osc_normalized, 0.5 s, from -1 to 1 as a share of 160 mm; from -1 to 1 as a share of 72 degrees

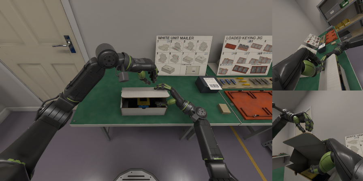R 486 -114 134, 21 94 -28, 65 8 76, 63, tips 15 8 124, 21 86 125, 4 86 125, -13 87 122, -28 89 109. L 467 -67 255, 11 -33 -94, -31 88 -35, 6, tips 15 -36 124, 21 -57 126, 4 -58 125, -12 -58 122, -28 -60 109. Base. Head 0 47. Camera 103 -1 584, 68 0 -73, 0 -100 0

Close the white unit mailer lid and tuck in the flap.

[0.027, -0.031, 0.001, 0.001, -0.003, 0.024, -0.70, 0.000, -0.050, 0.000, 0.000, 0.050, 0.000, 0.000, 0.050, 0.000, 0.000, 0.050, 0.000, 0.001, 0.035, -0.013, 0.000, 0.000, 0.000, 0.000, 0.000, 0.000, 0.86, 0.000, 0.000, 0.000, 0.000, 0.000, 0.000, 0.000, 0.000, 0.000, 0.000, 0.000, 0.000, 0.000, 0.000, 0.000, 0.000, 0.000, 0.000, 0.000, 0.000]
